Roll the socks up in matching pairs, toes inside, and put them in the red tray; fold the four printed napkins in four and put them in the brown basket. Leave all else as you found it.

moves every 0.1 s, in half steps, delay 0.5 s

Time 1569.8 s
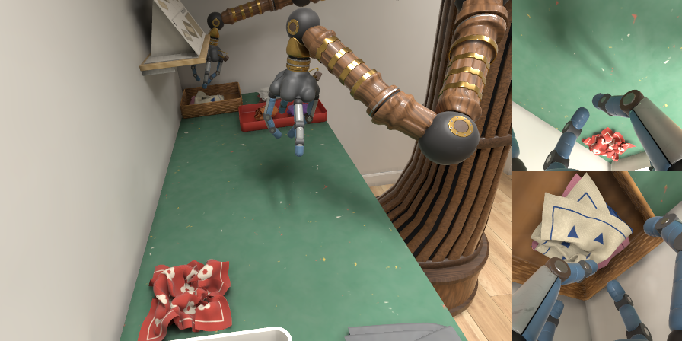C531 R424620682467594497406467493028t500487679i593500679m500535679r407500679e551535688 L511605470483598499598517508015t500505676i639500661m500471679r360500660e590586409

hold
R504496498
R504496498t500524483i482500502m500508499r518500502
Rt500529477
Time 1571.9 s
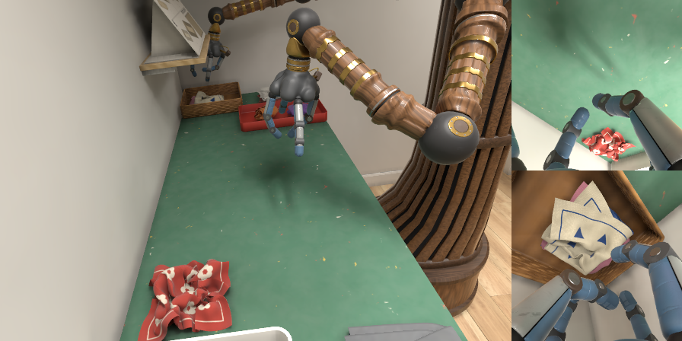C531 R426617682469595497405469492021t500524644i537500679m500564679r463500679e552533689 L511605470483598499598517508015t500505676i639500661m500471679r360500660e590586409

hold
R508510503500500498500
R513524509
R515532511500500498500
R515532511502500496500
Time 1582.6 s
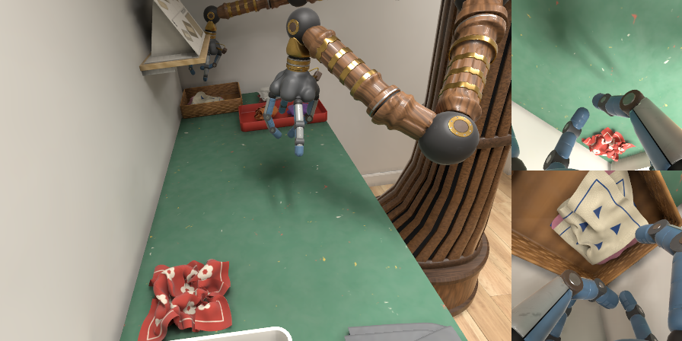C531 R422617693473596498404473492021t500524646i580500679m500564679r448500678e545536682 L511605470483598499598517508015t500505676i639500661m500471679r360500660e590586409

Rt500500501i489500501r511500499
Ri488500500
Rt500500502i488500500
Ri488500500
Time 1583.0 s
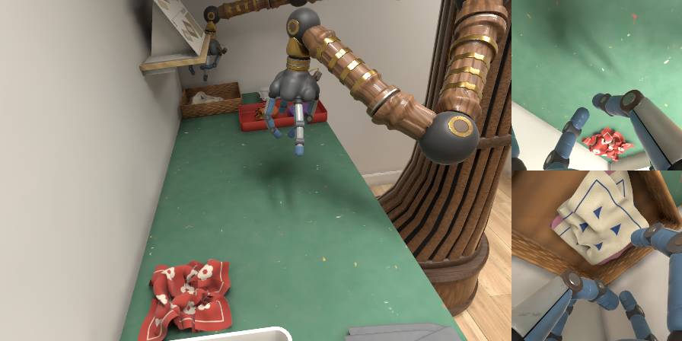C531 R422617693473596498404473492021t500524643i569500680m500564679r453500680e545536682 L511605470483598499598517508015t500505676i639500661m500471679r360500660e590586409

Rt500499502i488500499
Rt500499503i488500499
Ri488500498
Ri490500499
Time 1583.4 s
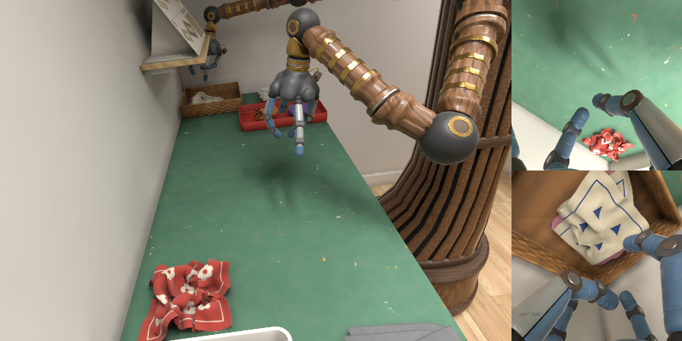C531 R422617693473596498404473492021t500524644i558500681m500564679r464500679e545536682 L511605470483598499598517508015t500505676i639500661m500471679r360500660e590586409

hold
R504500498
R512516493
R517534487500500498500
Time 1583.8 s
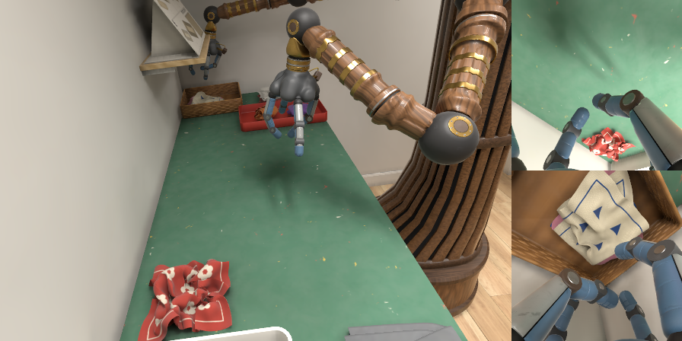C531 R422617693473596498404473492022t500523647i543500680m500564679r465500679e545536682 L511605470483598499598517508015t500505676i639500661m500471679r360500660e590586409

R521544485
R521544483
R521544485500500498500e502518498
R521542485
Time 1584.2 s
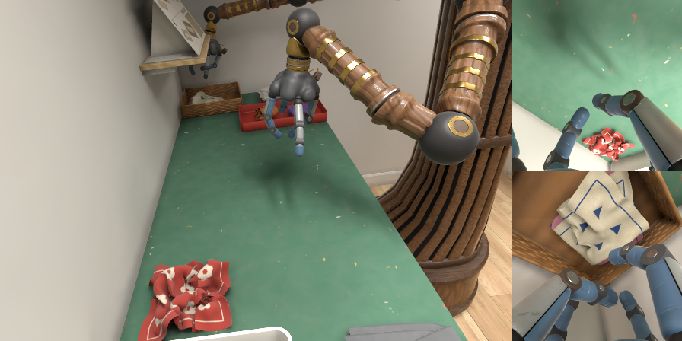C531 R422618693473596498404472492022t500523648i535500679m500564679r465500679e546536683 L511605470483598499598517508015t500505676i639500661m500471679r360500660e590586409

R519540483
R521542483500500498500
R521544483
R517542485
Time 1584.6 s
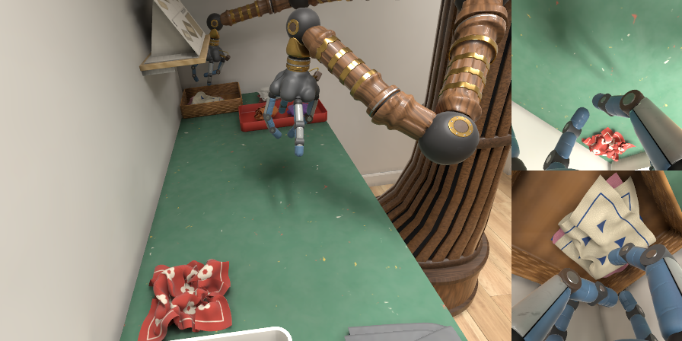C531 R426628690474596498404474492022t500523648i535500679m500564679r465500679e548541685 L511605470483598499598517508015t500505676i639500661m500471679r360500660e590586409

R511532491
R508522495
R504516500
R502514500
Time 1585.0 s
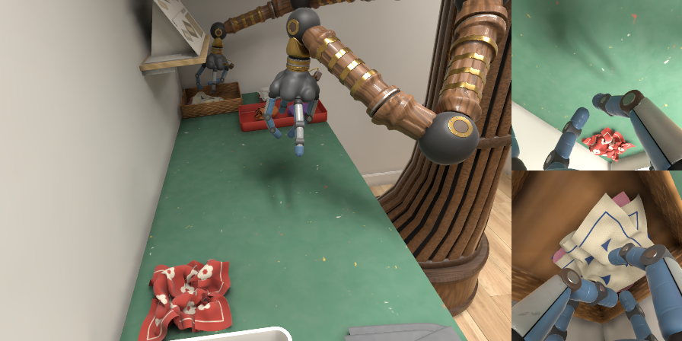C531 R430638686475597498403475492022t500523648i535500679m500564679r465500679e550545686 L511605470483598499598517508015t500505676i639500661m500471679r360500660e590587409

hold
R502500498
hold
hold
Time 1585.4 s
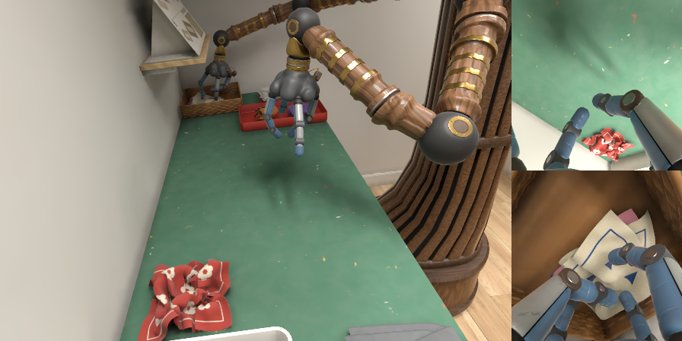C531 R432645685475597498403475492022t500523648i535500679m500564679r465500679e551549686 L511605470483598499598517508015t500505676i639500661m500471679r360500660e590586409

R504502498e485500487
R504508498
R502510496
R504512496
R504510496
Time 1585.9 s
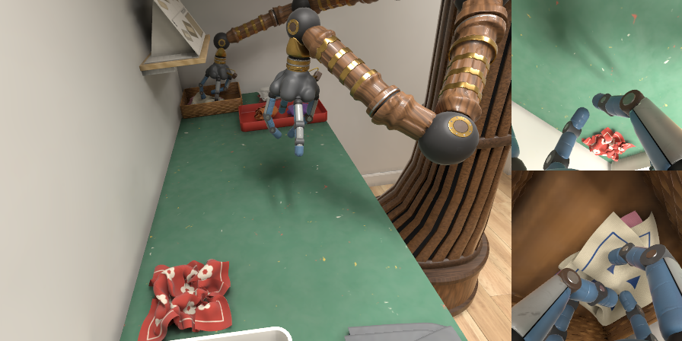C531 R432647685475597498403475492022t500523648i535500679m500564679r465500679e550550686 L511605470483598499598517508015t500505676i639500661m500471679r360500660e590587409

R504510496
hold
hold
hold
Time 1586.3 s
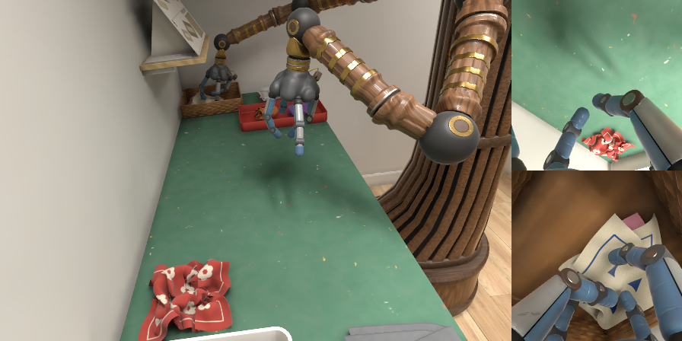C531 R432650685476597498403475492022t500523648i535500679m500564679r465500679e550550685 L511605470483598499598517508015t500505676i639500661m500471679r360500660e590586409

hold
hold
Ri507500499r492500499
Rr491500500
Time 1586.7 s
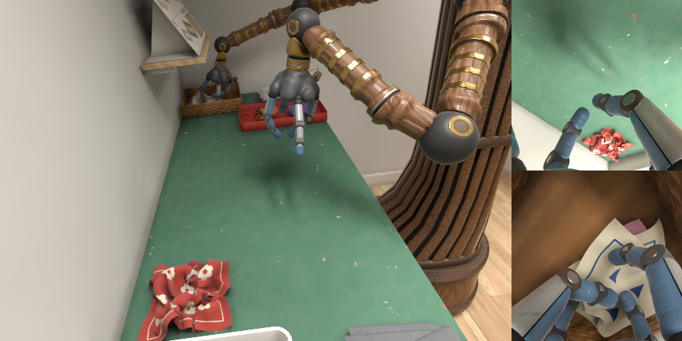C531 R432651684475597498403475492022t500523648i535500679m500564679r465500679e550551684 L511605470483598499598517508015t500505676i639500661m500471679r360500660e590586409

Ri508500499r490500500
Ri510500500r488500501
Ri511500501r488500501
R502498500i511500501r487500501
Rr487500501
Rr487500501
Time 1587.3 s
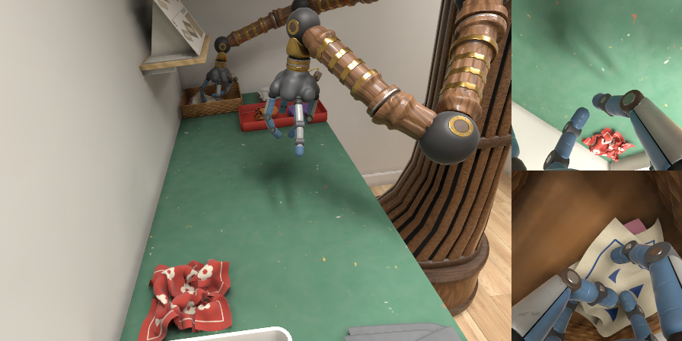C531 R432652684475597498403475492022t500523648i541500678m500564679r458500678e550551684 L511605470483598499598517508015t500505676i639500661m500471679r360500660e590586409

Rr487500500
Rr487500500
hold
Rt500500499
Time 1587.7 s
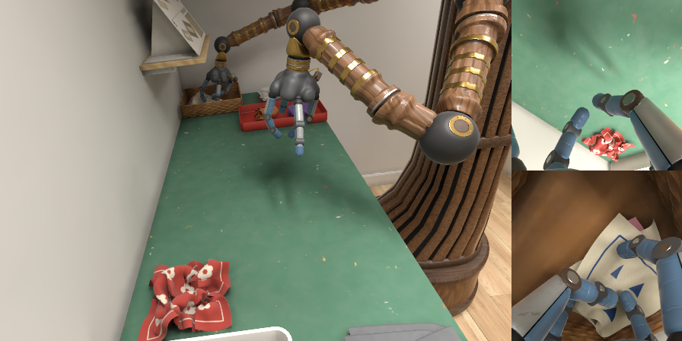C531 R432652684475597498403475492022t500523648i552500679m500564679r446500679e550551684 L511605470483598499598517508015t500505676i639500661m500471679r360500660e590586409

Rt500501496
hold
Rt500501497
hold
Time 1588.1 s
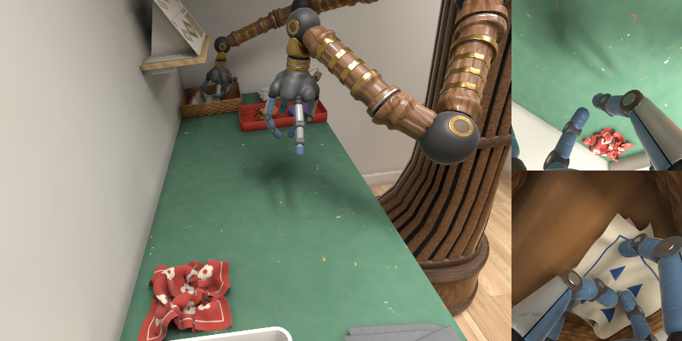C531 R432652684475597498403475492022t500523648i552500679m500564679r436501679e550552684 L511605470483598499598517508015t500505676i639500661m500471679r360500660e590586409

R502486500
R502472500
R502462498t500499501
R504460498t500499502
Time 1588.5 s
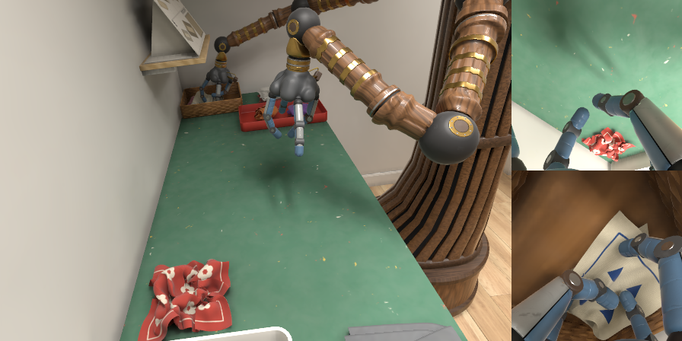C531 R432652684475597498403475492021t500524644i553500679m500564679r434501679e550552684 L511605470483598499598517508015t500505676i639500661m500471679r360500660e590586409

R504456500
R504450502t500500502e498472504
R504446504
R504444502500500502500t500501497
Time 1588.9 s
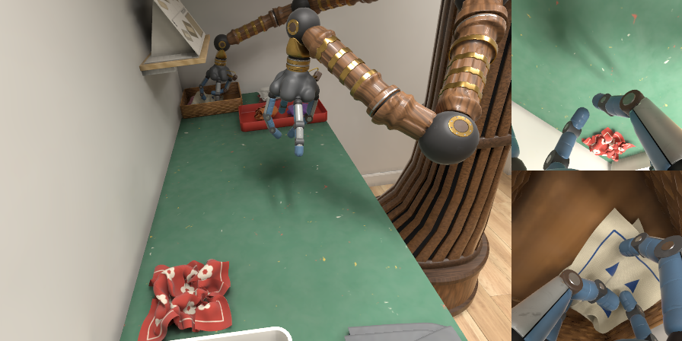C531 R432647684475597498403475492021t500524643i554500679m500564679r431500679e550549686 L511605470483598499598517508015t500505676i639500661m500471679r360500660e590586409

R504444502
R504446504
R502444502e500472500
R504444502500500502500e502470504
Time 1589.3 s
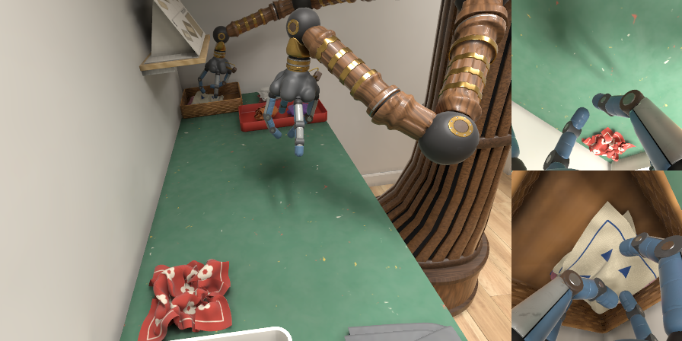C531 R432637685475597498403475492021t500524646i554500679m500564679r431500679e552543689 L511605470483598499598517508015t500505676i639500661m500471679r360500660e590587409

R504444502t500499501e504476504
R504446504498500502500e502476502
R504466502t500499502
R502484500t500500502
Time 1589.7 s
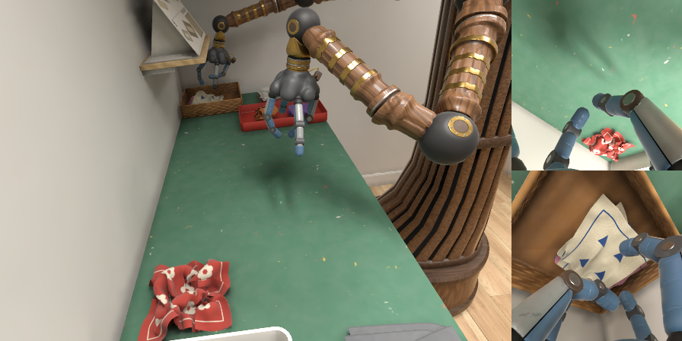C531 R433625686474597498404474492020t500525643i554500679m500564679r431500679e554536692 L511605470483598499598517508015t500505676i639500661m500471679r360500660e589587409

Rt500500502
hold
R504496498t500500498
R527486486502500498500t500501497 L500500500500506500500e496492494
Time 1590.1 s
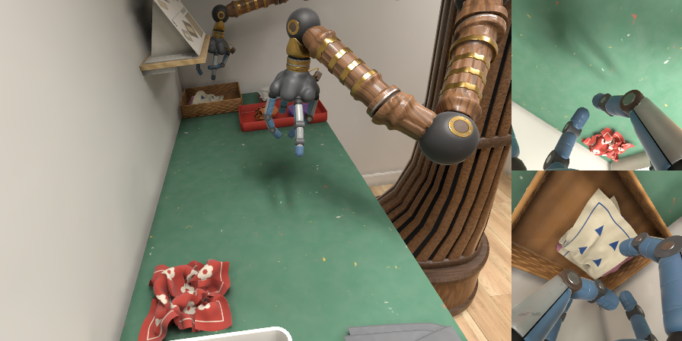C531 R433615687472596498404472492021t500524644i554500679m500564679r431500679e556530694 L511605470483598499598517508015t500505676i639500661m500471679r360500660e590586409

R556474474502500494500 L498502502500512500500e497480486
R572468467501500492500t500500499 L498504502500516500500e499476484
R574468465499500490500 L498502502500518502500e501474484
R572470465499498488500t500500501 L496504502500518500500e499474484
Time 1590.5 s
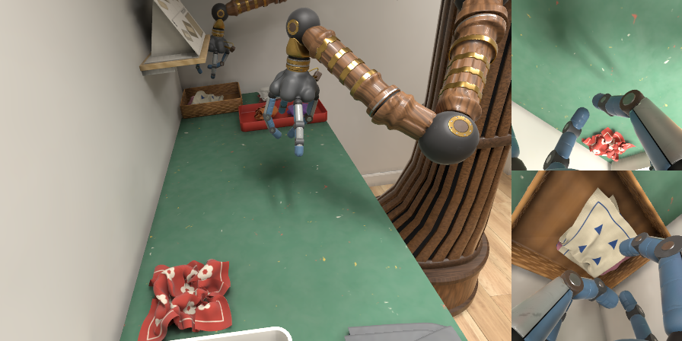C531 R433615687473596497404473492021t500524645i554500679m500564679r431500679e556530694 L511605470483598499598517508015t500505676i639500661m500471679r360500660e590586409

R572470465499498488500 L494504502500516500500e497474486
R572470465499500490500t500500502 L494506504502516500500e497476488
R572470465499500490500t500499502 L496504504502516500500e499474486
R561480452499494490500t500499502 L493504511500518500500e491464487
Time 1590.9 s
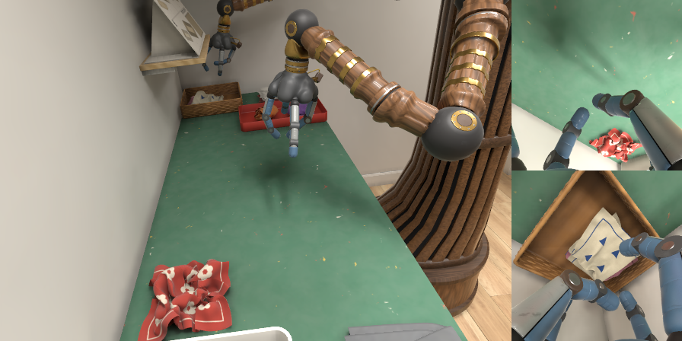C531 R447609680477597499403477492021t500524643i554500679m500564679r431500679e564523701 L510606471482598500598518497015t500505676i639500661m500471679r360500660e590582405

R545492431500486494500 L489506521500522500500e479454489
R537502421500482494500t500501497 L484508527500522500500e474466498
R535504419500482494500 L484508529500522500500e473486510
R535502419500482496500 L486508531500522500500e475496514
